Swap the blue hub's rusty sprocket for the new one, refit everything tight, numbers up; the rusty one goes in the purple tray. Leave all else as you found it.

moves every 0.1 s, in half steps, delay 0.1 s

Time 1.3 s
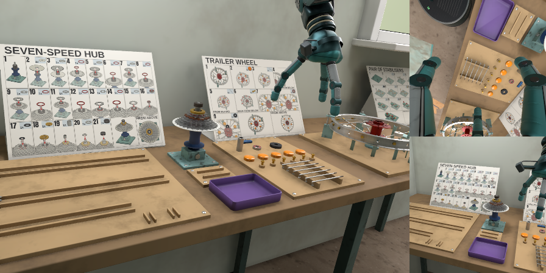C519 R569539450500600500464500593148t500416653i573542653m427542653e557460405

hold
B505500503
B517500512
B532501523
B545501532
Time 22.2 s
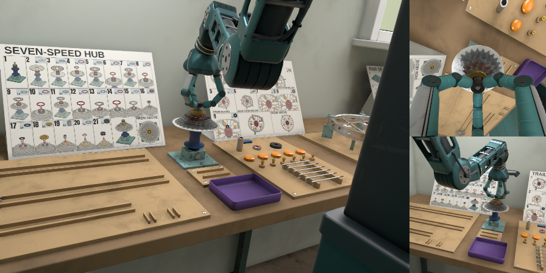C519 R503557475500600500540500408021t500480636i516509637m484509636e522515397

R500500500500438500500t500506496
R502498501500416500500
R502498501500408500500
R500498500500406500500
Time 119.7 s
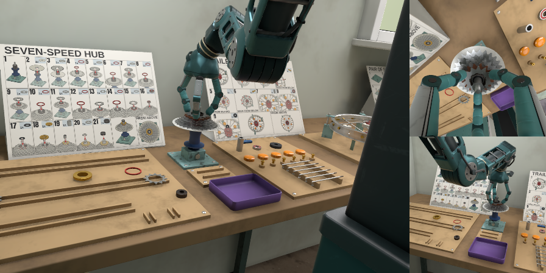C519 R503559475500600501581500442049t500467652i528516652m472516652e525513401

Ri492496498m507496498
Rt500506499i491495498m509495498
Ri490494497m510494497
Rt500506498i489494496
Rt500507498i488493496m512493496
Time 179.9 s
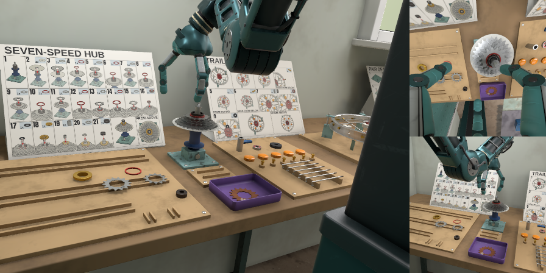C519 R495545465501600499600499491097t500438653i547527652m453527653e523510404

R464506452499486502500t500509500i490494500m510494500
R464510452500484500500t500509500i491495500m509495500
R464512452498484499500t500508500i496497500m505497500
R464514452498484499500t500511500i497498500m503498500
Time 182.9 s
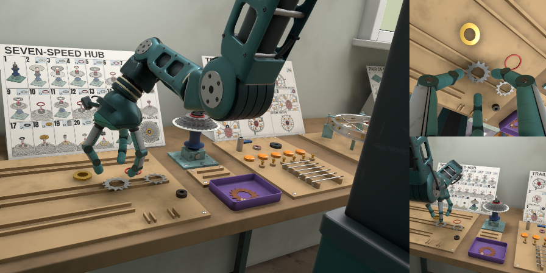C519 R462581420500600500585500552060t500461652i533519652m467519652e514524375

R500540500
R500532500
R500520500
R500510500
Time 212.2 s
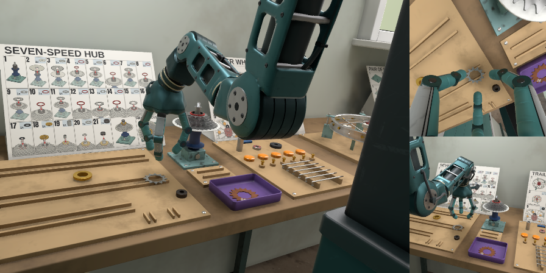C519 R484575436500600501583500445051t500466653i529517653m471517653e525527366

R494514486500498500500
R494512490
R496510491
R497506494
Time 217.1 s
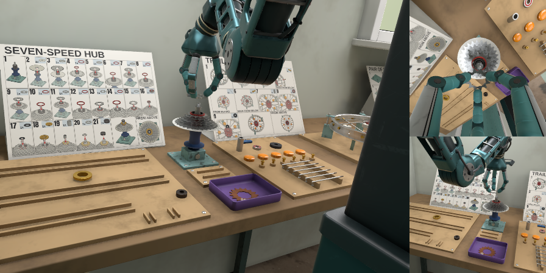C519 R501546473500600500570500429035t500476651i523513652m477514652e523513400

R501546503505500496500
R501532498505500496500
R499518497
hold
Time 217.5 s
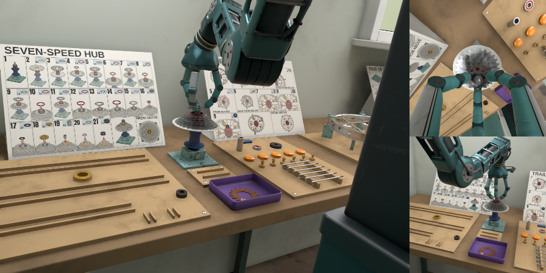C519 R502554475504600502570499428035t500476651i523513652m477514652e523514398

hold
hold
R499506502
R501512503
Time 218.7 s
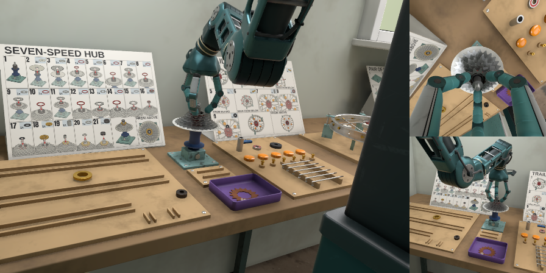C519 R503557476501600501569500428035t500476651i523513652m477514652e524514399

R499504502499500502500
hold
hold
Rt500506497i489493495m511493495
Rt500501499i495497498m505497498
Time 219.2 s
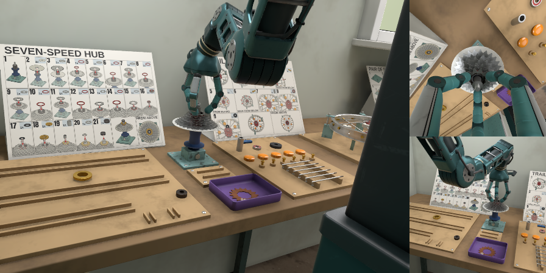C519 R503557476500600500570500428035t500476651i523513652m477514652e524514399

Rt500495501i502501500m499501500
Rt500493501i504502500m496502500
Ri505503501m496502501
Rm496502501
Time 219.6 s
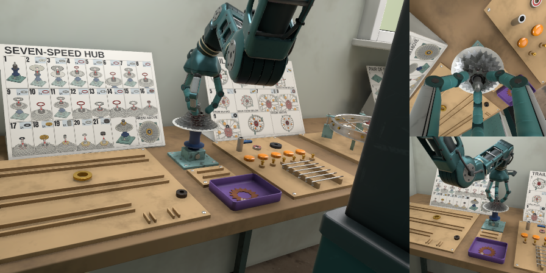C519 R503557476500600500570500428040t500472652i524514652m476514652e524514399

R499496497i501501500m496502501
R499486497
R500470500m499500500
R499452502m501499500
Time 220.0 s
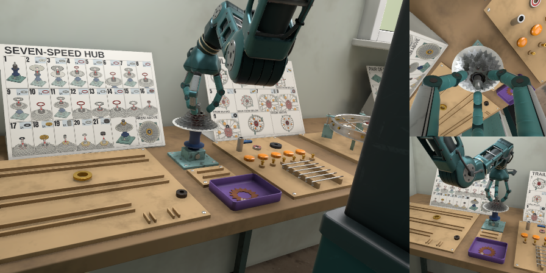C519 R503556476500600500570500428047t500469652i527516652m471517653e524514399

R500448500
R500460500
R500478500
R500492500
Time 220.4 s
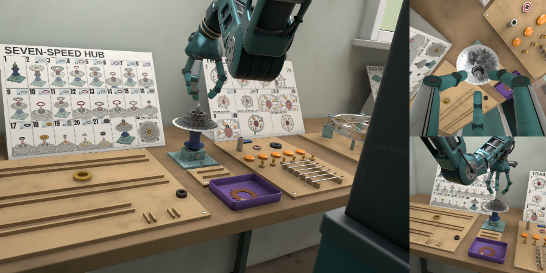C519 R503546476500600501570501428046t500469652i527516652m473516653e524512401

R500498500
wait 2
Rt500497501i503501501m498501501
Rt500485504i513508504m487508503
Rt500466504i529517504m471517503
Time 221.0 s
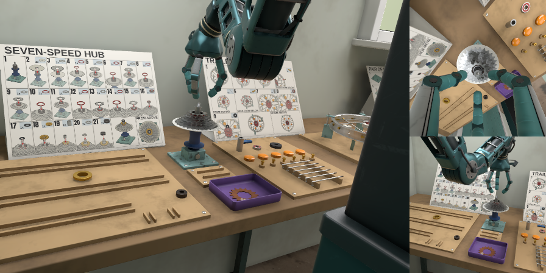C519 R503546476500600500570500428050t500466653i529517653m471517653e524512402

Rt500458500i538522500m462522500
Rt500465496i532519496m468519496
Rt500480496m481511496
hold
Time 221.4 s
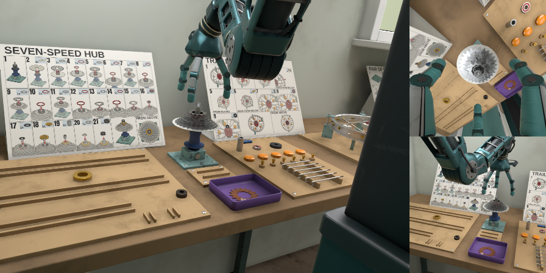C519 R503546476500600500570500428142t500420654i568539654m432539654e524512402

hold
hold
hold
R496500498t500511500i495497500m505497500
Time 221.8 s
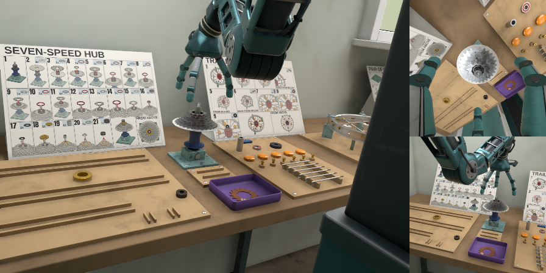C519 R503546476500600500570500428148t500415653i573542652m427542653e524512402

R494500494t500513500i490494500m510494500
R488500489500498500500t500511500i490494500m510495500
R482498486500496500500t500507500i490495500m509495500
R475498480500496500500t500505500i490494500m509495500
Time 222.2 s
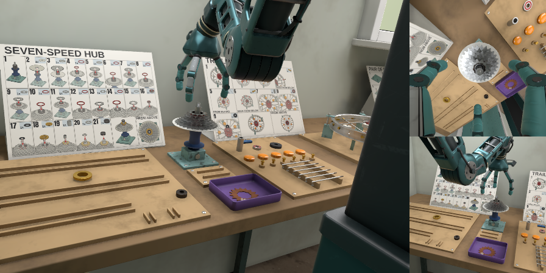C519 R501546474500600500570500429127t500429653i562536653m437536653e523512401

R468500474500494500500t500504500i490494500m509495500
R463502471500494500500t500505500i490494500m509495500
R460504470498494499500t500507500i490494500m509495500
R457504466498494499500t500508500i490494500m509495500
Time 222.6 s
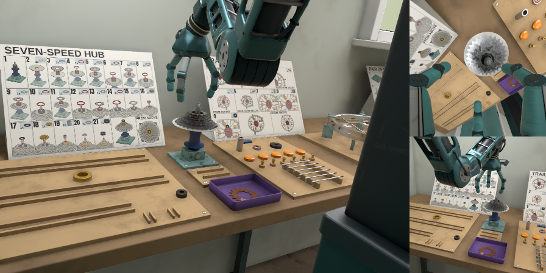C519 R494546469500600500573500432105t500436653i550529653m448530653e521514398

R455506465500492500500t500508499i490494499m509495499
R455510465499492502500t500508499i490494494m510494499
R457512466499494502500t500508500i490494490m510494494
R459516467500494500500t500508500m510494490
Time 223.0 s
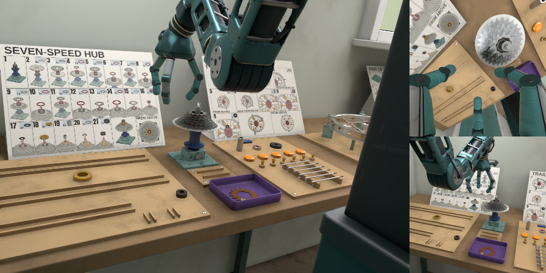C519 R484547461500600500577500436078t500446652i536521649m460523652e517517393

R458518469500494500500t500511496i496498493
R458518469500494500500t500512492i497498494m504498493
R461520468500494500500t500511489m503498494
R461522468500492500500t500505494
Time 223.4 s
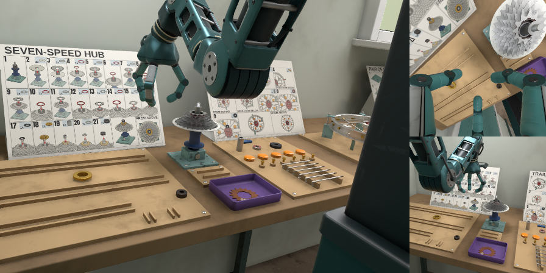C519 R475551454500600500580500439056t500460646i530517639m469518641e515519388

R461526468499492502500t500503495
R461528470499494502500t500502497
R461528470500494500500t500502500i498499499m502499499
R463528471500494500500t500503502i494497498m506497498
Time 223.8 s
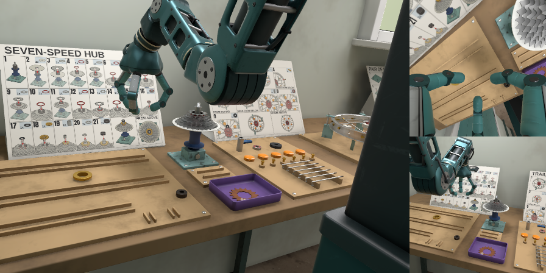C519 R467557448500600500583500444051t500465639i529517638m471517638e513520384

R463530471500494500500t500501499i500500501m500500501
R463532471i502501501m498501501
R465534472502496501500t500499497
R467534473501494503500
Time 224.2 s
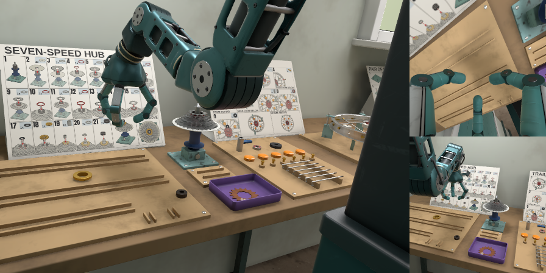C519 R459564441501600500585499447048t500467639i528516638m472516638e511521380

R467534473499494502500
R465534472500494500500
R465536472500494500500
R467534473500494500500
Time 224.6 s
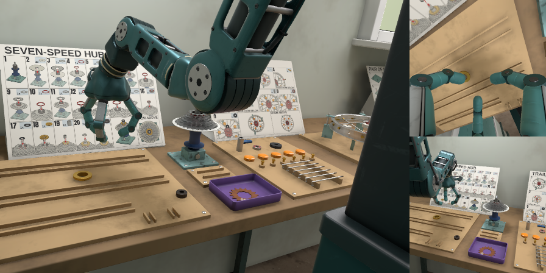C519 R452571435500600500587500451050t500466638i529517638m471517638e509522377

R468532474500494500500
R469530477
R473528479501496503500
R477522483
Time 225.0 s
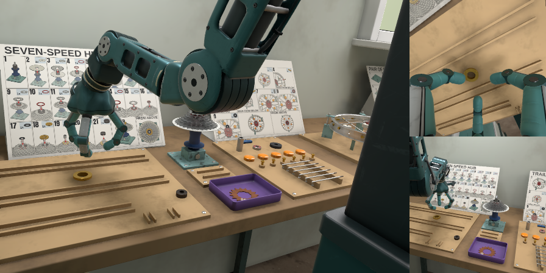C519 R445578430501600500589499454050t500466638i529517638m471517638e507522375

R484518487500498500500
R489510492500498500500
R494506494
R497504496
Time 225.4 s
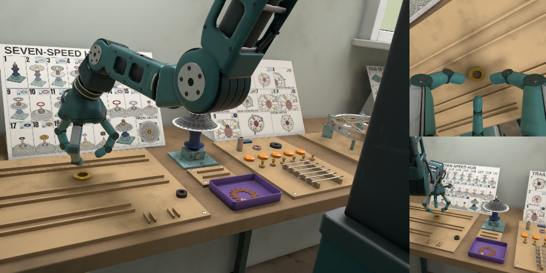C519 R442581428500600500589500455050t500466638i529517638m471517638e506522375

hold
hold
hold
R500512500
R500526500
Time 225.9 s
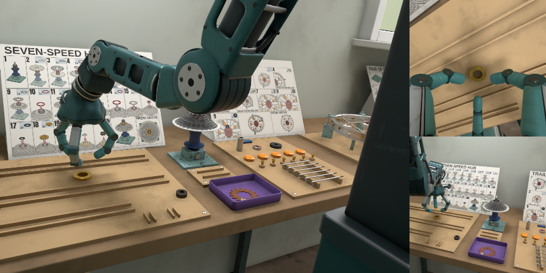C519 R441582427500600500590500456050t500466638i529517638m471517638e506522375

R500538500
R500544500
R500538500
R502526501
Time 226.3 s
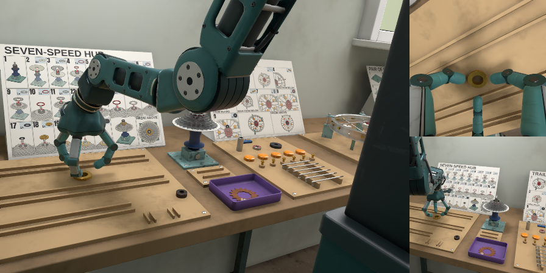C519 R441590427500600500590500456050t500466638i529517638m471517638e505521375

R500512500
hold
hold
Rt500503499i498499499m502499499
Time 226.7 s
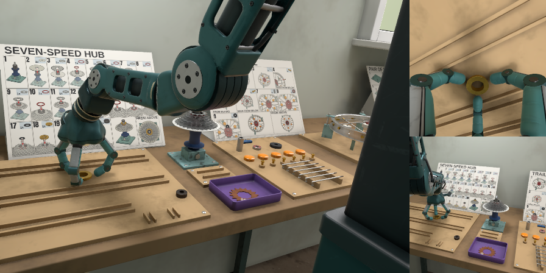C519 R441593427500600500590500456050t500466638i529517638m471517638e505521376

Rt500506499i496498499m504498499
Rt500505499i496498499
Rm503498499
Ri495497499m505497499
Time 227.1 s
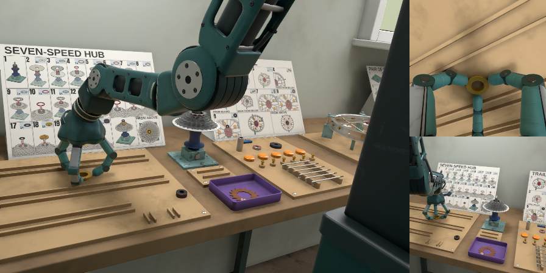C519 R441593427500600500590500456042t500472637i525515637m474515637e505521375

Rt500505500
Rt500503499i498499498m502499499
Rt500505498i496498497m504498497
Rt500506497i493496496m506497496
R500498500t500504498i496498498m504498498
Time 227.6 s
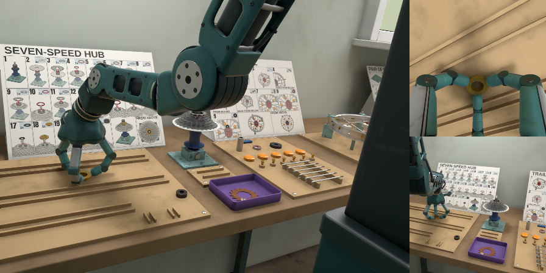C519 R441593427500600500590500456035t500474636i522513636m478513636e505521375

R500494500
R500484500i496498498m505497497
R500472500t500505498i495497498m506497497
R502468501
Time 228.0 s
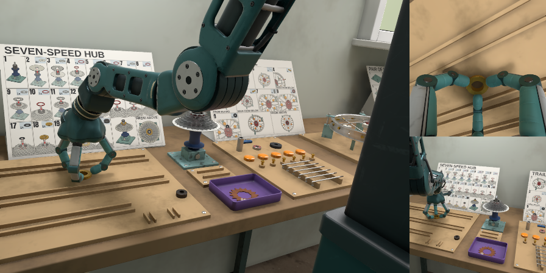C519 R441591427500600500590500456034t500475636i522513635m478513636e505521375

R502470501
R500482500
hold
hold
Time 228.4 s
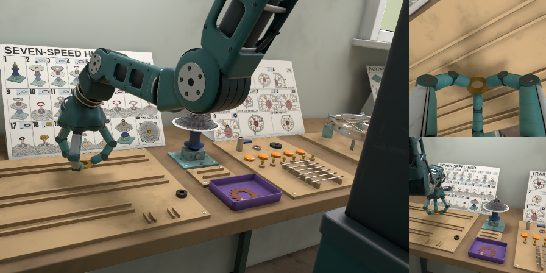C519 R441586427500600500590500456034t500475637i522513636m478513636e506522375

R500500500
R502498501
R507494504500498500500t500505496i494498497m507497496
R515486510500494500500
R530474525500488500500
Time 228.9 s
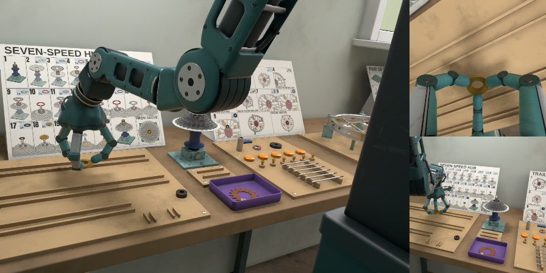C519 R442585427500600500590500456034t500475636i522513636m478513636e506522375

R545462535500484500500
R556450543500480500500t500505498i494498498m506497497
R562444549498478499500t500505497i494498497m507497496
R565440553498478499500t500506497i493497497m508496496
